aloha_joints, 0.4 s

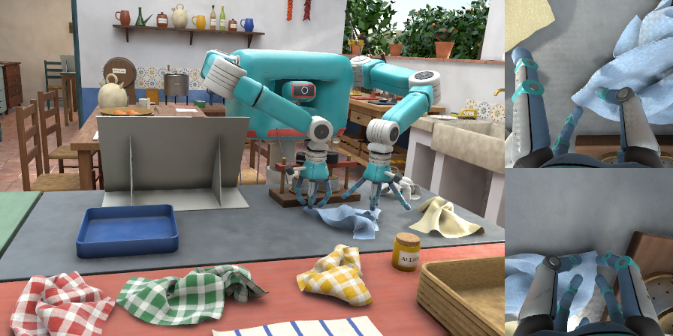R joints 86 32 -98 92 -92 64 112, 435 -87 35, 0 0 -100, -82 57 0, 32, tips 0 -23 123, 22 0 123, 0 23 123, -22 0 123. L joints 83 29 -94 79 -90 68 22, 486 90 34, 0 1 -100, 71 -70 0, 30, tips 0 22 123, 92 0 112, 0 -22 123, -91 0 113. Torso joints 476. Base. Camera 1489 -644 452, -91 32 -26, 32 95 4
[1.451, 0.502, -1.638, 1.380, -1.571, 1.183, 0.384, 0.24, 0.000, 0.022, 0.123, 0.092, 0.000, 0.112, 0.000, -0.022, 0.123, -0.091, 0.000, 0.113, 1.499, 0.553, -1.714, 1.614, -1.598, 1.120, 1.961, 0.25, 0.000, -0.023, 0.123, 0.022, 0.000, 0.123, 0.000, 0.023, 0.123, -0.022, 0.000, 0.123, 0.476, 0.000, 0.000, 0.000]

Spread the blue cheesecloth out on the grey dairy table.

[1.425, 0.480, -1.650, 1.352, -1.589, 1.161, 0.380, 0.24, 0.000, 0.021, 0.123, 0.096, 0.000, 0.108, 0.000, -0.022, 0.123, -0.096, 0.000, 0.109, 1.469, 0.519, -1.724, 1.558, -1.614, 1.102, 1.943, 0.25, 0.000, -0.022, 0.124, 0.023, 0.000, 0.123, 0.000, 0.023, 0.123, -0.023, 0.000, 0.123, 0.476, 0.000, 0.000, 0.000]
